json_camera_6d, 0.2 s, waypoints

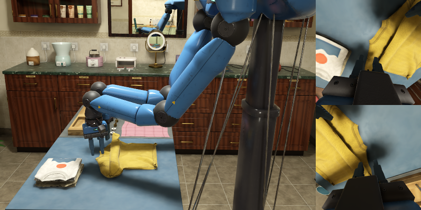R -253 147 1458, 4 96 28, -96 -5 29, 31. L -253 192 1311, 3 95 32, 94 -13 30, 30. Base. Camera 644, 2 -95 -30
{"right": {"position": [-0.253, 0.147, 1.458], "rotation": [-0.289, 0.283, -0.915, -0.957, -0.046, 0.288], "gripper": 0.031}, "left": {"position": [-0.253, 0.192, 1.311], "rotation": [-0.326, -0.293, 0.899, 0.945, -0.133, 0.300], "gripper": 0.030}, "base": [0.000, 0.000, 0.000]}

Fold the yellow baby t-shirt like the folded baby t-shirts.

{"right": {"position": [-0.252, 0.162, 1.457], "rotation": [-0.289, 0.277, -0.917, -0.955, -0.021, 0.295], "gripper": 0.026}, "left": {"position": [-0.250, 0.205, 1.317], "rotation": [-0.327, -0.289, 0.900, 0.943, -0.168, 0.288], "gripper": 0.030}, "base": [0.000, 0.000, 0.000]}
